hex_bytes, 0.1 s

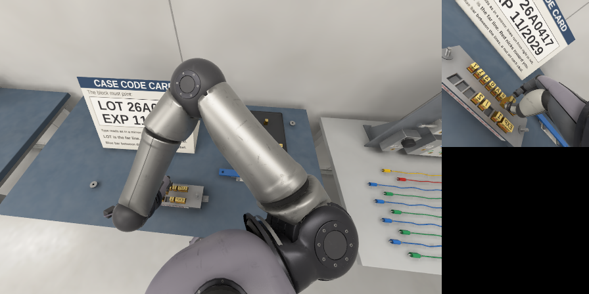R -191 543 150, 1 100 0, 10 0 99, 1, tips 13 30 105, 13 51 105, 5 37 55, -9 35 49. Base. Head -25 59. Camera 640, 0 86 51, 100 0 0

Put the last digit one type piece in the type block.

8097E482B800800800FFF800800800800800800800800800800800800800800800800800
